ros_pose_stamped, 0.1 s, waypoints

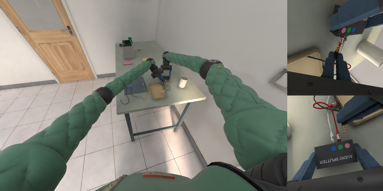R 935 -349 36, -57 9 -82, 16 99 0, 80. L 872 -302 48, -28 -59 -76, -13 -76 63, 7. Camera 149 -16 619, 69 -9 -72, -14 -99 0
right_pose: {position: {x: 0.9349, y: -0.3494, z: 0.0358}, orientation: {x: -0.078, y: -0.950, z: -0.025, w: 0.302}}
right_gripper: {position: 0.0796}
left_pose: {position: {x: 0.8716, y: -0.3023, z: 0.0476}, orientation: {x: 0.932, y: -0.110, z: -0.111, w: 0.327}}
left_gripper: {position: 0.0066}

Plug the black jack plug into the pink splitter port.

right_pose: {position: {x: 0.9351, y: -0.3489, z: 0.0361}, orientation: {x: -0.076, y: -0.950, z: -0.025, w: 0.303}}
right_gripper: {position: 0.0695}
left_pose: {position: {x: 0.8772, y: -0.3039, z: 0.0402}, orientation: {x: 0.933, y: -0.107, z: -0.109, w: 0.326}}
left_gripper: {position: 0.0000}
